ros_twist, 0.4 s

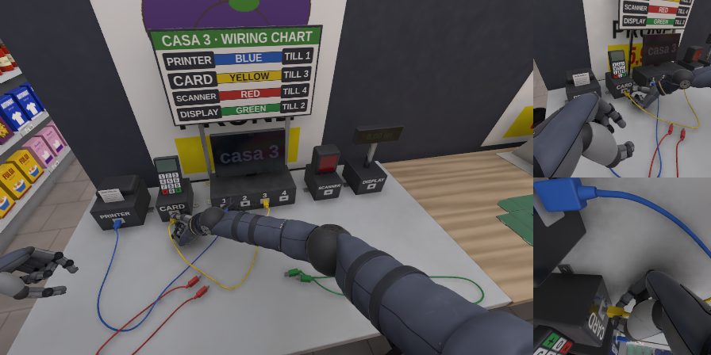R 678 170 40, 68 73 -6, -13 4 -99, 3, tips 14 33 124, 17 57 126, 7 45 64, -10 43 56, -22 42 51. L 441 331 178, -3 -65 -76, -98 17 -11, 13, tips 14 -27 124, 15 -67 125, 7 -44 74, -10 -40 66, -21 -39 59. Base. Head -12 40. Camera 133 -18 632, 75 -16 -64, -21 -98 0

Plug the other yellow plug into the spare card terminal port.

right_twist: {linear: {x: 0.032, y: 0.001, z: 0.009}, angular: {x: 0.00, y: 0.00, z: 0.00}}
right_gripper: {position: 0.000}
right_thumb: {thumb_x: 0.003, thumb_y: 0.026, thumb_z: -0.012}
right_index: {index_x: 0.005, index_y: -0.027, index_z: -0.014}
right_middle: {middle_x: 0.000, middle_y: 0.000, middle_z: 0.000}
right_ring: {ring_x: 0.000, ring_y: 0.000, ring_z: -0.003}
right_little: {little_x: 0.000, little_y: 0.000, little_z: 0.000}
left_twist: {linear: {x: 0.000, y: 0.000, z: 0.000}, angular: {x: 0.00, y: 0.00, z: 0.00}}
left_gripper: {position: 0.013}
left_thumb: {thumb_x: 0.000, thumb_y: 0.000, thumb_z: 0.000}
left_index: {index_x: 0.000, index_y: 0.000, index_z: 0.000}
left_middle: {middle_x: 0.000, middle_y: 0.000, middle_z: 0.000}
left_ring: {ring_x: 0.000, ring_y: 0.000, ring_z: 0.000}
left_little: {little_x: 0.000, little_y: 0.000, little_z: 0.000}
cmd_vel: {linear: {x: 0.000, y: 0.000}, angular: {z: 0.000}}
head: {pan: 0.00, tilt: 0.00}
